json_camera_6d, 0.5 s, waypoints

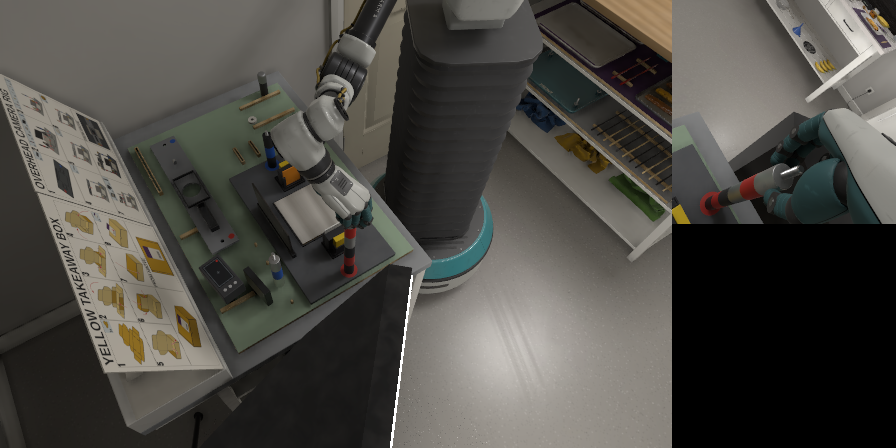R 29 -17 1036, 1 52 85, 87 41 -26, 21, tips 15 28 125, 24 65 126, 6 64 126, -10 40 66, -21 39 60. Base. Camera 1948, -1 -53 -85
{"arm": {"position": [0.029, -0.017, 1.036], "rotation": [0.489, -0.746, 0.452, 0.872, 0.412, -0.264], "gripper": 0.021, "thumb": [0.015, 0.028, 0.125], "index": [0.024, 0.065, 0.126], "middle": [0.006, 0.064, 0.126], "ring": [-0.010, 0.040, 0.066], "little": [-0.021, 0.039, 0.060]}, "base": [0.000, 0.000, 0.000]}

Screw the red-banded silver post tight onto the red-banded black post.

{"arm": {"position": [0.029, -0.018, 1.036], "rotation": [0.907, -0.365, 0.210, 0.421, 0.771, -0.479], "gripper": 0.003, "thumb": [0.016, 0.041, 0.121], "index": [0.023, 0.058, 0.123], "middle": [0.006, 0.058, 0.123], "ring": [-0.010, 0.040, 0.061], "little": [-0.020, 0.040, 0.055]}, "base": [0.000, 0.000, 0.000]}
